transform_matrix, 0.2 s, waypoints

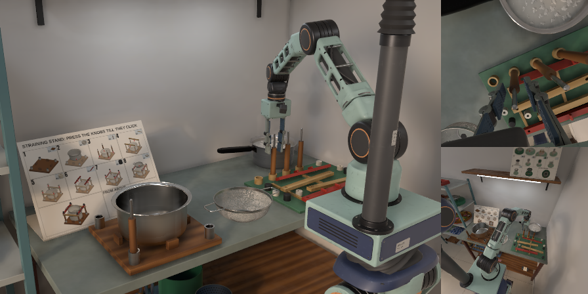R 602 -177 990, 0 0 -100, -15 -99 0, 41. Base. Camera -655 961 1551, 77 -55 -32, -58 -82 1
matrix: 0.989 -0.147 -0.003 0.602 -0.147 -0.989 0.001 -0.177 -0.003 -0.001 -1.000 0.990; gripper: 0.041
base: 0.000 0.000 0.000

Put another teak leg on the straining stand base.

matrix: 0.989 -0.146 -0.002 0.602 -0.146 -0.989 -0.007 -0.178 -0.001 0.007 -1.000 0.970
